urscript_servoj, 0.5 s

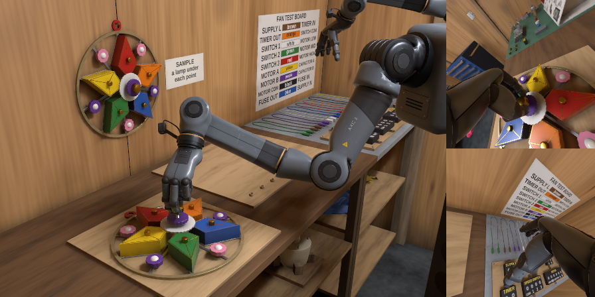R joints 97 38 -68 80 -112 83 -117, 604 54 343, 0 0 -100, 100 0 0, 96, tips 17 -13 122, 29 106 123, 6 107 125, -18 107 121. L joints -9 25 57 94 -17 -108 81, 104 729 99, 0 0 -100, 84 -54 0, 19, tips 17 -28 123, 25 -62 125, 6 -65 125, -14 -43 56. Torso joints 674. Base. Camera -774 895 586, 89 -28 -36, -30 -95 0
servoj([1.6945, 0.6684, -1.1904, 1.3947, -1.9500, 1.4402, -2.0506]) # right
rq_move(0) # right
set_thumb([0.017, -0.013, 0.122]) # right
set_index([0.029, 0.106, 0.123]) # right
set_middle([0.006, 0.107, 0.125]) # right
set_ring([-0.018, 0.107, 0.121]) # right
servoj([-0.1533, 0.4434, 0.9945, 1.6368, -0.2979, -1.8865, 1.4083]) # left
rq_move(205) # left
set_thumb([0.017, -0.028, 0.123]) # left
set_index([0.025, -0.062, 0.125]) # left
set_middle([0.006, -0.065, 0.125]) # left
set_ring([-0.014, -0.043, 0.056]) # left
set_torso([0.674])
set_base([0.000, 0.000, 0.0000])

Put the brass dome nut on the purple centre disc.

servoj([-0.1530, 0.4346, 0.9843, 1.6152, -0.3069, -1.8624, 1.4228]) # left
rq_move(245) # left
set_thumb([0.019, -0.041, 0.120]) # left
set_index([0.024, -0.055, 0.123]) # left
set_middle([0.006, -0.059, 0.122]) # left
set_ring([-0.013, -0.042, 0.056]) # left
